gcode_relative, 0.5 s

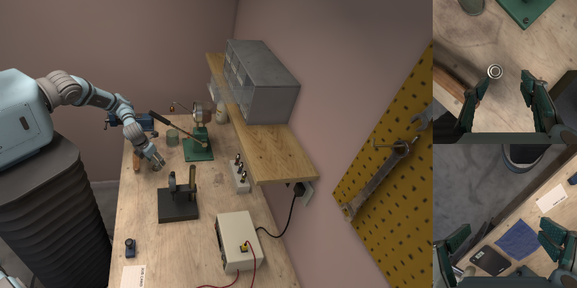R 553 -212 226, 0 0 -100, 0 100 0, 120. L 241 408 79, 8 34 -94, 100 1 9, 63. Camera 859 -161 928, -36 66 -66, 83 56 10

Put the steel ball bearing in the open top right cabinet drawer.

T2 G91 G1 X-15.9 Y0.5 Z-10.4 A-1.5 B3.9 C-0.2 S63.8
